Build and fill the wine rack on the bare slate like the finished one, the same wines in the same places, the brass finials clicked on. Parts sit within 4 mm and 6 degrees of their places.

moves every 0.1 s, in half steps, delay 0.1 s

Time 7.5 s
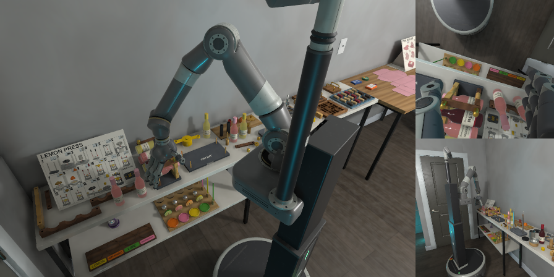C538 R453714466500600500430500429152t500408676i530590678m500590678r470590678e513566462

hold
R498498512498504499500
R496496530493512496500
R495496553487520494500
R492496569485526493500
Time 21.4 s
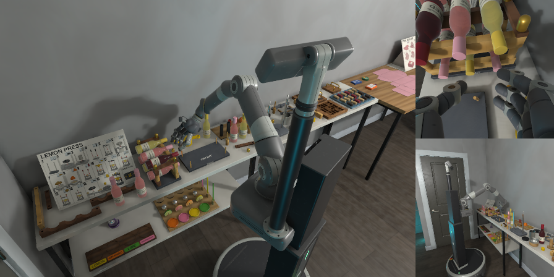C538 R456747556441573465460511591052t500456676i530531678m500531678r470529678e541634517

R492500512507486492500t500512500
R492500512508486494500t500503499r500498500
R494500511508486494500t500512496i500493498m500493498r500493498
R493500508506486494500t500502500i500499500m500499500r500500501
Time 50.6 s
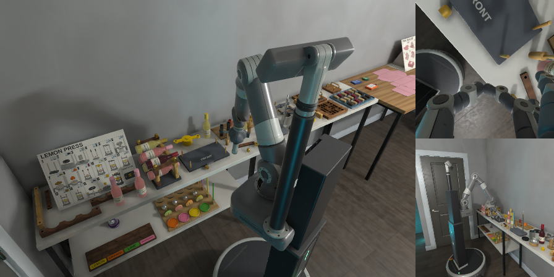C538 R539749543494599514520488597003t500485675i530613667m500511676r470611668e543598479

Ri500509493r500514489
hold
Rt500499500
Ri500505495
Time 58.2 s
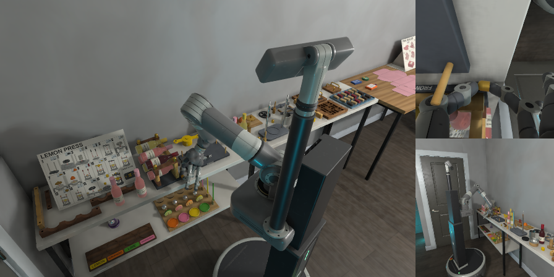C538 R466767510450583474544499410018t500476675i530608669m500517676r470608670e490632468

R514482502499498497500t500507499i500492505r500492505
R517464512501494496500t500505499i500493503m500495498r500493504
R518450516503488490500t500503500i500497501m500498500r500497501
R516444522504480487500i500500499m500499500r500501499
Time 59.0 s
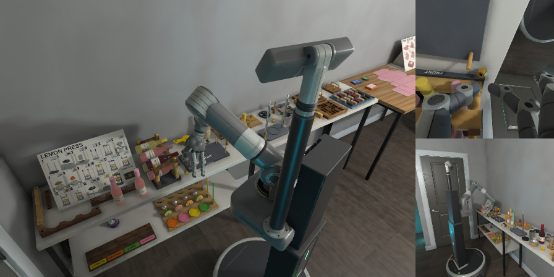C538 R473751517469590470564497423012t500479675i530601674m500515676r470600674e496623464

R515492532507466492500t500499501i500524483m500502502r500524484
R515494532509464492500t500502500i500514490m500497500r500514490
R513492532509466492500t500500501i500507494m500502501r500506494
R508496520506480496500
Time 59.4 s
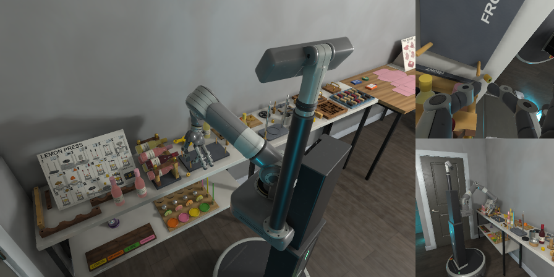C538 R476749524483594470582497443010t500481675i530621660m500514677r470621660e496624467

hold
Rr500502499
R500500500500500500500
hold
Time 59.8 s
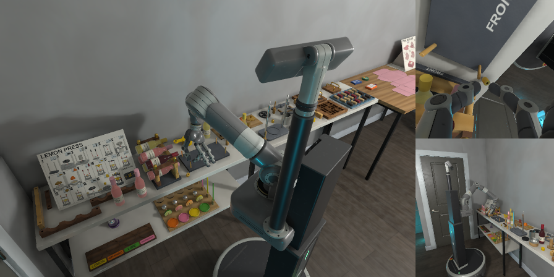C538 R477749526486594470585496448014t500480676i530625657m500517678r470626656e496625468

hold
hold
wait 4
R497508491497506501500t500495500m500505500
R492518479497514503500t500489500m500511500
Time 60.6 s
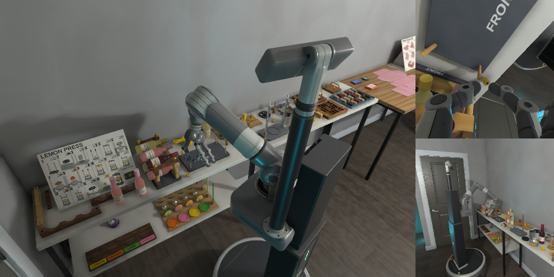C538 R476750525485594470584496446016t500480676i530625657m500518678r470625657e496625468

R490528467494522504500
R488536460494526506500m500506500
R486540460494528506500
R486538460494528506500
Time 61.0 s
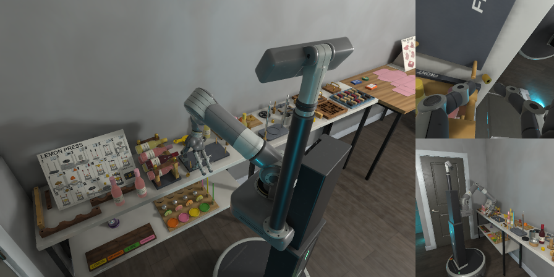C538 R474756518477592469575497434034t500470676i530625657m500528678r470625657e494626466

R491540470496520505500
R496540486497510501500
R497534495
R498524499
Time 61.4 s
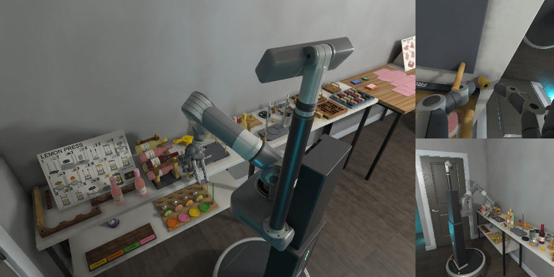C538 R472765513471591470566496425035t500470676i530625657m500528678r470625657e491630466

R500512500
R503506499t500504500m500496500
R503506499500500500500t500511500m500488500
Rt500511500
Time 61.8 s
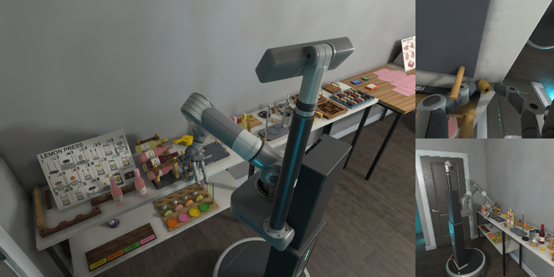C538 R471767513470591470566497425031t500471676i530625657m500526678r470625657e490631467

Rt500505499i500499501m500495498r500499501
Rt500510497i500494505m500487495r500496504
Rt500515494i500493506m500480491r500492507
Rt500516494i500492506m500481492r500491507
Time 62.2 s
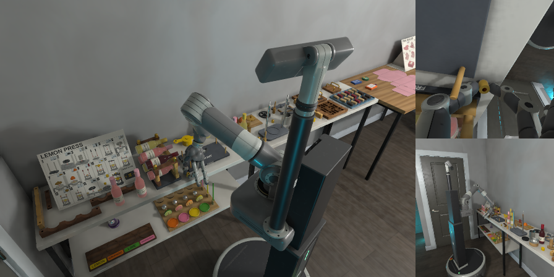C538 R472767513469591471566498425014t500478675i530620661m500515676r470621660e491631467

Rt500516494i500492506m500483493r500492507
Ri500492506r500492506
Rt500515495i500492505r500492505
R501502498i500492505r500492505
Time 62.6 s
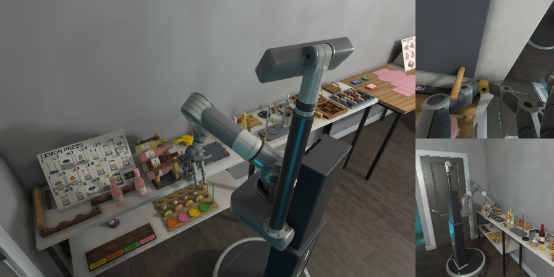C538 R472767513469591471566498425013t500478675i530612667m500515676r470612668e491631467

R501494498i500492505r500494504
R501484498i500492505r500493504
R500480500t500512496i500492504m500486495r500495503
R502482501t500508498i500493504m500493498
